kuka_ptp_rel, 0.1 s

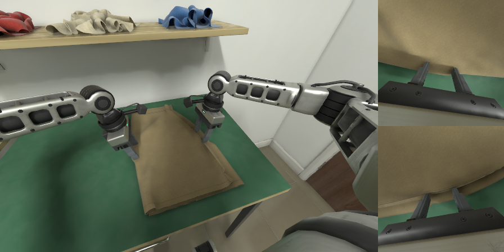R joints 72 54 -78 99 88 -80 -50, 458 -219 830, 2 23 -97, 100 5 3, 54. L joints 89 21 -100 85 96 -71 -31, 476 30 830, -1 -17 -98, -100 7 0, 55. Torso joints 338. Base. Head -22 42. Camera 118 -31 1217, 69 -28 -67, -37 -93 0

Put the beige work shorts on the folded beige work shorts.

R: PTP_REL {A1 -0.24, A2 -0.08, A3 -0.09, A4 -0.25, A5 -0.17, A6 0.25, A7 -0.19}
L: PTP_REL {A1 -0.29, A2 0.15, A3 -0.14, A4 0.16, A5 -0.26, A6 0.27, A7 0.04}
